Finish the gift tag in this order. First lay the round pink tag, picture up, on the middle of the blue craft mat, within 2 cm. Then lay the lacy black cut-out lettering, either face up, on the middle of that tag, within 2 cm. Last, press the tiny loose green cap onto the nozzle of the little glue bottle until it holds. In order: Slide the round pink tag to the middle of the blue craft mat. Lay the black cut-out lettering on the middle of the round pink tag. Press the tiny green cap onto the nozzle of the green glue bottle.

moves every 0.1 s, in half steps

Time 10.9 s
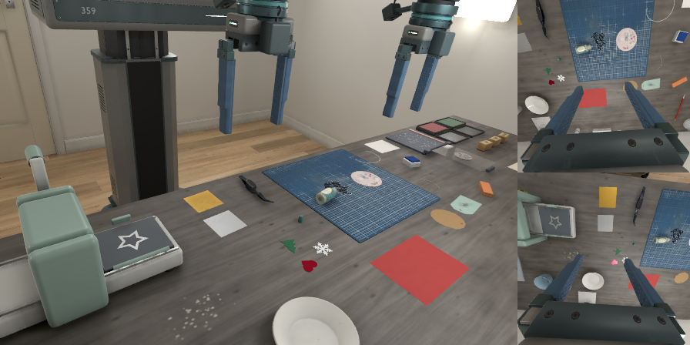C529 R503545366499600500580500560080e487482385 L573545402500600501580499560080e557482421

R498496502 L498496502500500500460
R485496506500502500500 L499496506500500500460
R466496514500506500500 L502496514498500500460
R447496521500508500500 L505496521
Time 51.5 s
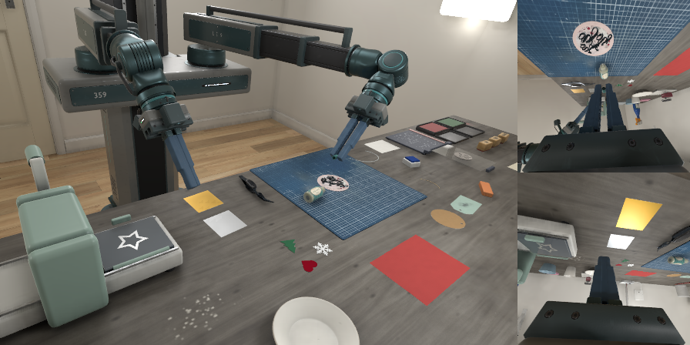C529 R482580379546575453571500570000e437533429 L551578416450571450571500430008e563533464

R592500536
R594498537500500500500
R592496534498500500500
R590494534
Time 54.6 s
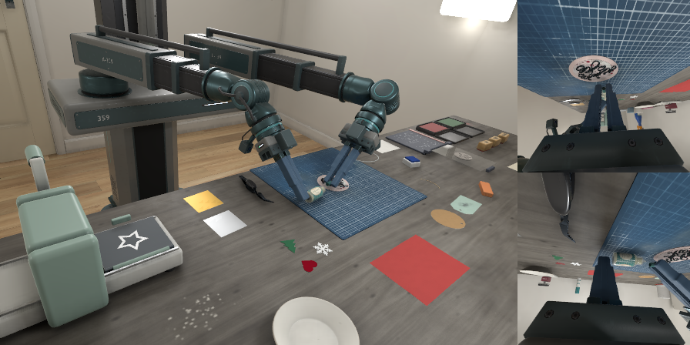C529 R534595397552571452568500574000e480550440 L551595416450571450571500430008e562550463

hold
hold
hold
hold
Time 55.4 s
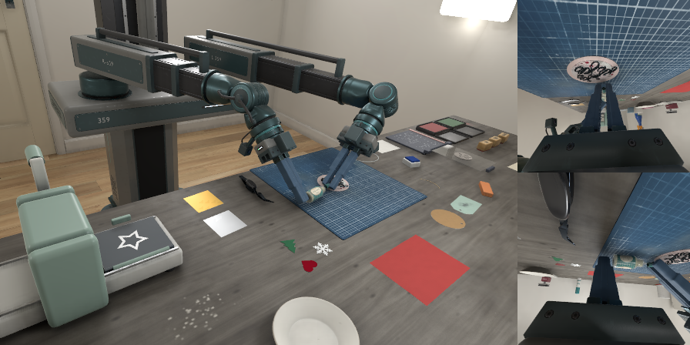C529 R534595397552570452568500574000e480551440 L550595415450571450571500430008e562551463

L493496493
L491496493
L491496493
L491496493
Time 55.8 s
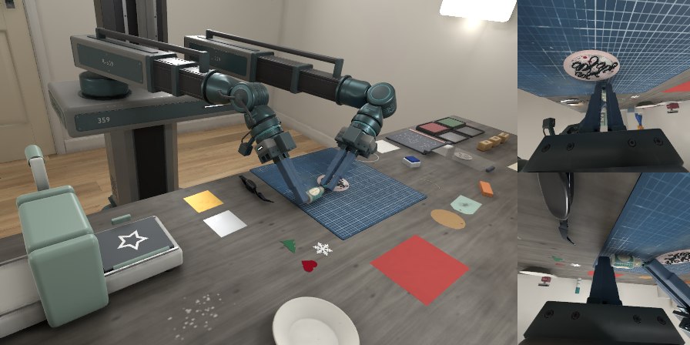C529 R534595397552570452568500574000e480551440 L548595413450571450571500430008e560551461

L491496493
L491496493
L493496495
L493496495
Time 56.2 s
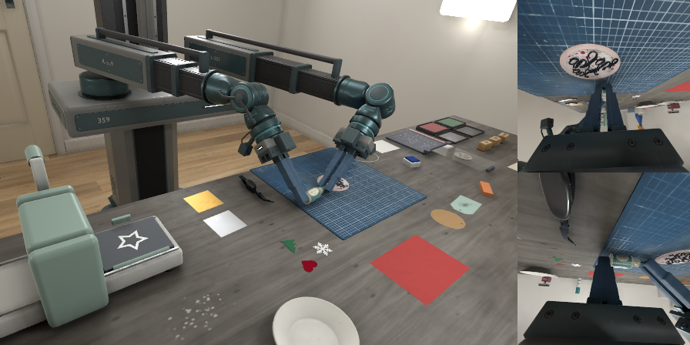C529 R534595396552570452568500573000e480551440 L547595411450571450571500430008e559551460

L491496493
L489494492
R500496502500500500500 L498496502
R500496502
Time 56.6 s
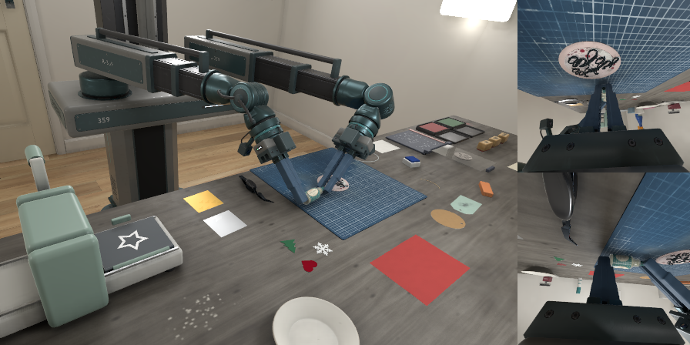C529 R533595396552570451568500573000e480551440 L547596411451571450571500430008e558551459

hold
hold
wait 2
L505496507
L511496511
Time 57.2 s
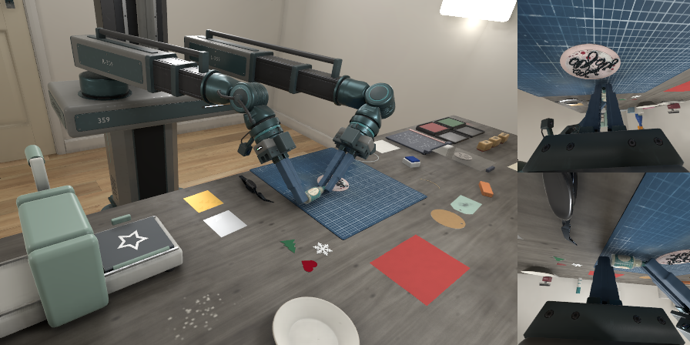C529 R533595396552570452568500573000e480551440 L548596412450571450571500430008e559551460

L507496509
hold
hold
R489498490 L498496502500500500522
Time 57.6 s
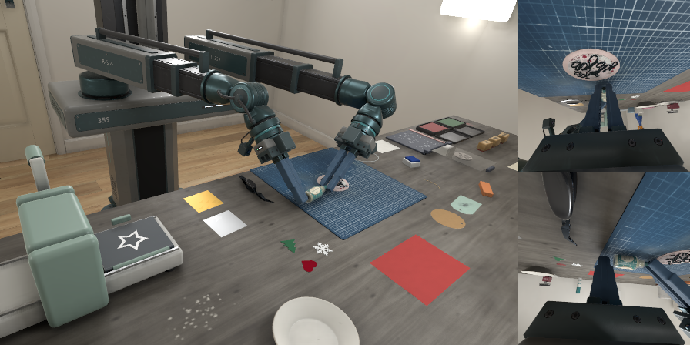C529 R533595396552570452568500573000e480551440 L548595413450571450571500430008e560551461

R480498481500500500530
R475496476
R475496476 L500496500
R480496483
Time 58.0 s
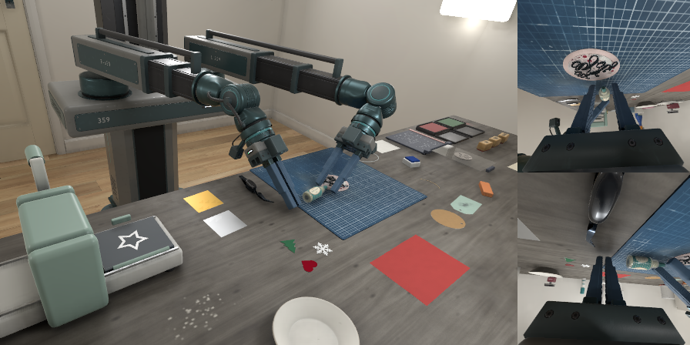C529 R528595391552570452568500573012e476551436 L548595413450571450571500430030e560551461

R485496488
hold
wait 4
R498496502
L498496500
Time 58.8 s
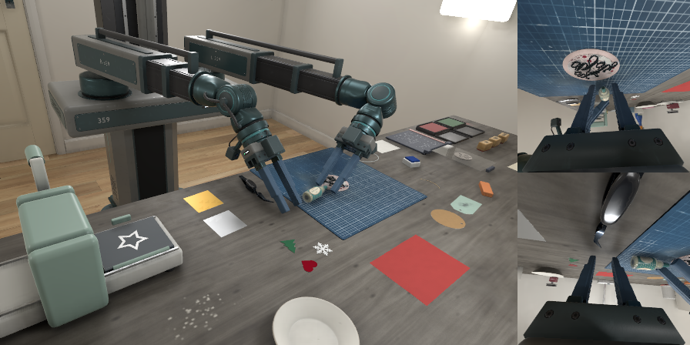C529 R527595390552570452568500573030e474551435 L548595413450571450571500430030e560551461

hold
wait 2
R498492502 L498492502
R498482502e500484500 L498482502e500484500
R498466500e500470500 L498466500e500470500
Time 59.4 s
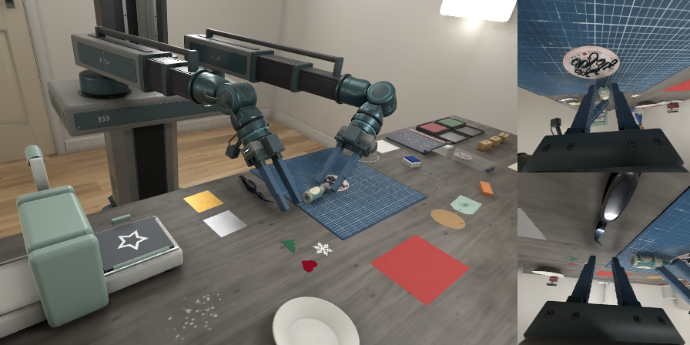C529 R527594390552570452568500573030e474549435 L548594413450571450571500430030e560549461

R498450500e498460502 L500450500e502460502
R498440500e496456503 L500440502e503456504
R498442502e496456503 L498442502e503456504
R500446502e498458502 L498446500e500458502
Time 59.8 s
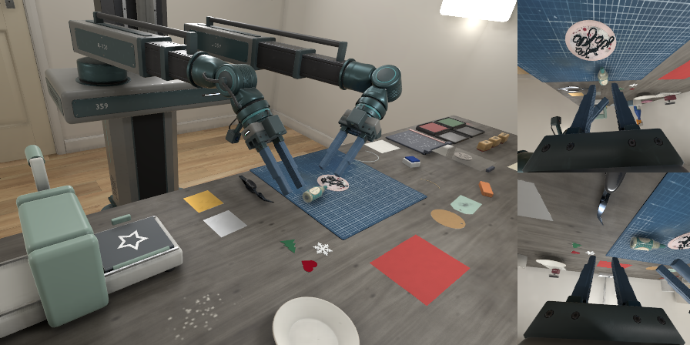C529 R527583390553569451568500573030e474540436 L548583413449569449571500430030e560540461

R500448500e500458500 L498448500e500458500
R498448500e500458500 L498450502e500458500
R498456502e502458498 L498456502e498458500
R498472502e504470497 L500472500e496470497
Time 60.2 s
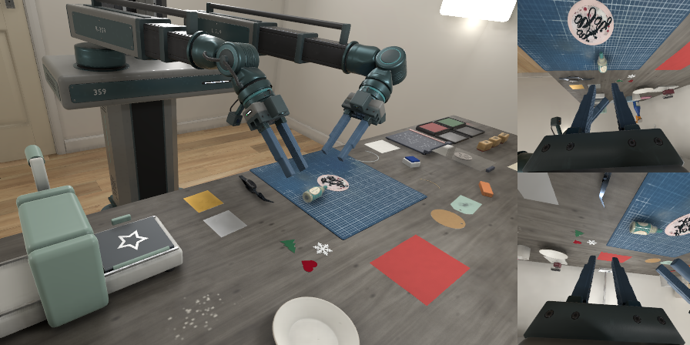C529 R527574390552570451568500573030e474530435 L548574413450570449571500430030e560530461

L500488500
hold
hold
L498496502
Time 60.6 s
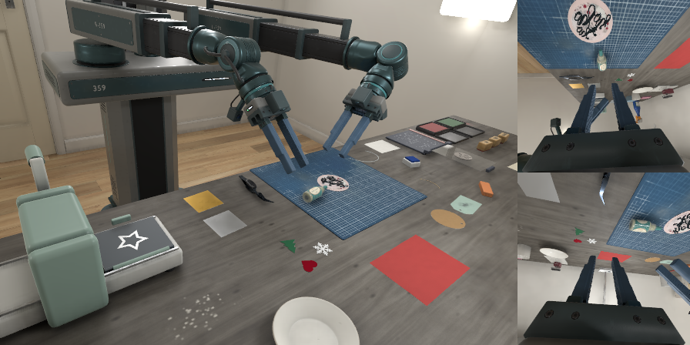C529 R527573390552570452568500573030e474528435 L548573413450571450571500430030e560528461

hold
hold
hold
hold
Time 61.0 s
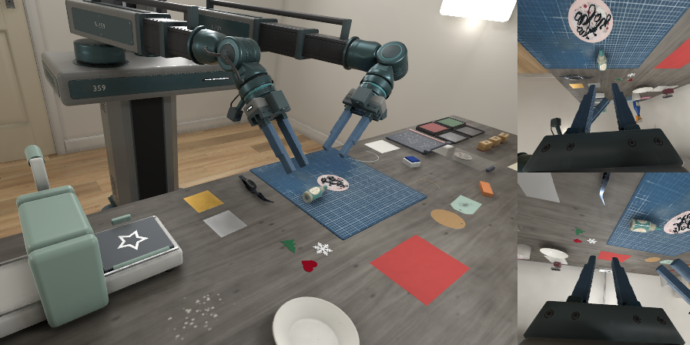C529 R527573390552570452568500573030e474528435 L548573413450571450571500430030e560528461

hold
hold
hold
hold
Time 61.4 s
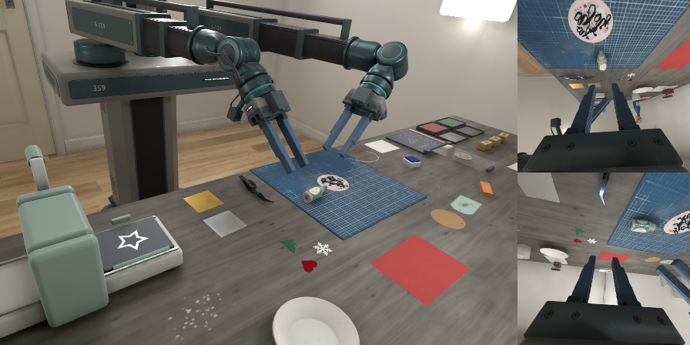C529 R527573390552570452568500573030e474528435 L548573413450571450571500430030e560528461

done
